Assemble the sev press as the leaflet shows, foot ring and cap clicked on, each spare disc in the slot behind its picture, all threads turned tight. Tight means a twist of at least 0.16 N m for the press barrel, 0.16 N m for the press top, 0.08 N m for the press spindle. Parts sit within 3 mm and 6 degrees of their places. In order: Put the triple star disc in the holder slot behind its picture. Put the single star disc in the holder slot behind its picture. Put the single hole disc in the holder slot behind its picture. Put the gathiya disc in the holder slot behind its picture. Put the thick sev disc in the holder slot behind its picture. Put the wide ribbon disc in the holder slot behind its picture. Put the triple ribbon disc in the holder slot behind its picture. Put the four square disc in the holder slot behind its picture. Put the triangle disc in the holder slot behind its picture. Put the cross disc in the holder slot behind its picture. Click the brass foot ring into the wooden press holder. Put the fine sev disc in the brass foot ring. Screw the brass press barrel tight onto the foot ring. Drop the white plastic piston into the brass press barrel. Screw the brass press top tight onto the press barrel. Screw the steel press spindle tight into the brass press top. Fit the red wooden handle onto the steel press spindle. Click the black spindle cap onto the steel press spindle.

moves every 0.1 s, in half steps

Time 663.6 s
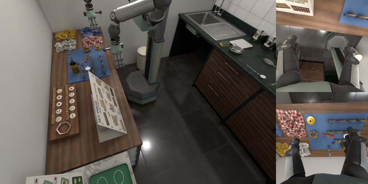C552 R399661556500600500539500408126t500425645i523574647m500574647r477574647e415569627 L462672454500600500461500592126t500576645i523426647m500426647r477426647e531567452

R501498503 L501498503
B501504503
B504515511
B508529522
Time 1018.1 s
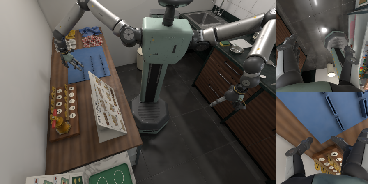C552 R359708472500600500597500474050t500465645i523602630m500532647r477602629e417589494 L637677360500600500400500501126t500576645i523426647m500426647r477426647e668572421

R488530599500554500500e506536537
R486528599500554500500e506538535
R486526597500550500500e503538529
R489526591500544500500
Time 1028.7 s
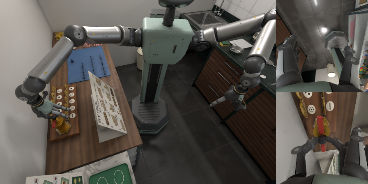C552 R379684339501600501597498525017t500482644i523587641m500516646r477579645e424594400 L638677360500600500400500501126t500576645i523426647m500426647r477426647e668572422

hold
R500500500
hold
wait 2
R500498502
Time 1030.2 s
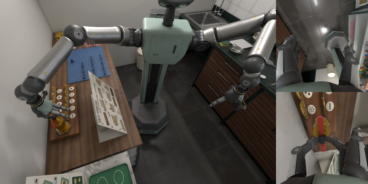C552 R379684339502600502597498525017t500482644i523587641m500516646r477579645e424593401 L637677360500600500400500501126t500576645i523426647m500426647r477426647e668572422

R502508498500502500500t500501500i500501500m500499500
R502508500500504500500t500499500m500501500
R502508500i500501499
R502504500500502500500t500499500m500500499
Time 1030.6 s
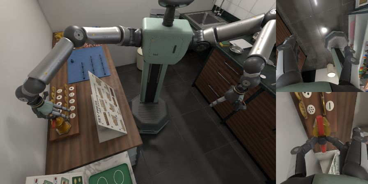C552 R379686339502600502597498523021t500480644i523587641m500519646r477579645e424594400 L637677360500600500400500501126t500576645i523426647m500426647r477426647e668572422

R502496500500504500500t500499500m500501500
R502476502t500495500m500503500
R504456503t500490500i500507495m500509500r500512494
R509436506t500487500i500512492m500511500r500514492
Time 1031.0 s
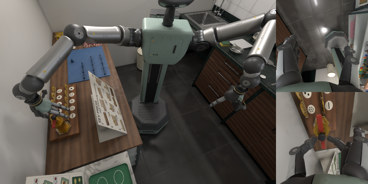C552 R380680339502600502598498522033t500474645i523590639m500524646r477585642e425592400 L637677360500600500400500501126t500576645i523426647m500426647r477426647e668572422

R519424509t500487500i500512491m500512500r500517489
R534426516t500488500i500509493m500512500r500513490
R547434520t500488500i500506495m500511500r500509493
R553450523t500490500m500510500r500505495
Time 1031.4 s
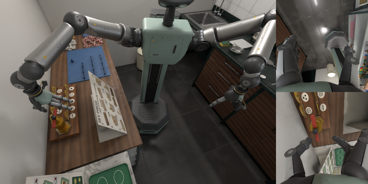C552 R386666341502600501598498522057t500462645i523601631m500537647r477599632e427581406 L637677360500600500400500501126t500576645i523426647m500426647r477426647e668572422

R551466521r500503497
R542478517
R532484513
R517492509
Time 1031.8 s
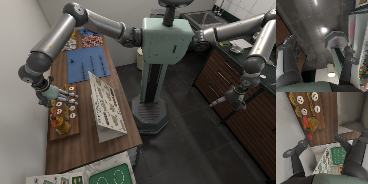C552 R396660345502600501598498522070t500456645i523602630m500543646r477602629e427575413 L637677360500600500400500501126t500576645i523426647m500426647r477426647e668572422

hold
hold
hold
hold
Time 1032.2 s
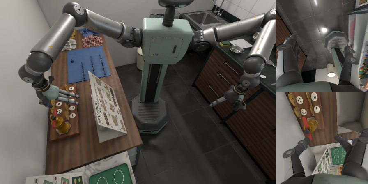C552 R396660345502600502598498521070t500455645i523602630m500543646r477602629e427575413 L637677360500600500400500501126t500576645i523426647m500426647r477426647e668572422

hold
hold
hold
hold
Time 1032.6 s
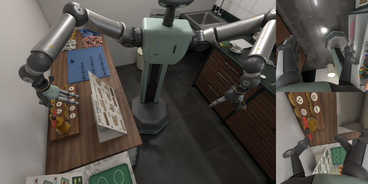C552 R396660345502600502598498521070t500455645i523602630m500543646r477602629e427575413 L637677360500600500400500501126t500576645i523426647m500426647r477426647e668572422

hold
hold
hold
hold
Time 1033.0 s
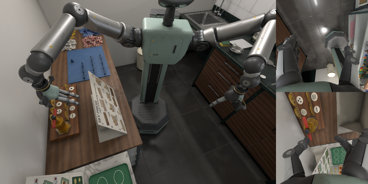C552 R396660345502600502598498521070t500455645i523602630m500543646r477602629e427575413 L637677360500600500400500501126t500576645i523426647m500426647r477426647e668572422

done
